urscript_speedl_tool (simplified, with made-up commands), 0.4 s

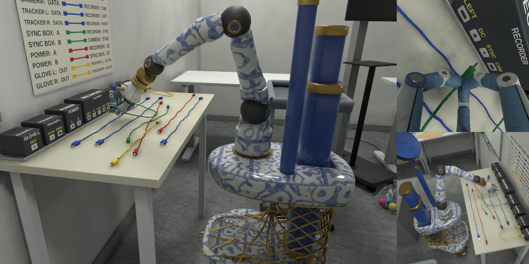R -324 317 1094, -66 73 16, -14 -33 93, 1, tips 0 -9 133, 5 3 130, -8 6 133. Base. Camera 1156, 0 35 94, 100 -1 0

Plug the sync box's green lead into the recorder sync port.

speedl(in_tool([0.031, 0.019, 0.049, -0.01, 0.01, 0.00]), a=5)
rq_move(255)
set_thumb([0.000, 0.000, 0.000])
set_index([0.000, 0.000, 0.000])
set_middle([0.000, 0.000, 0.000])
set_base([0.000, 0.000, 0.000])
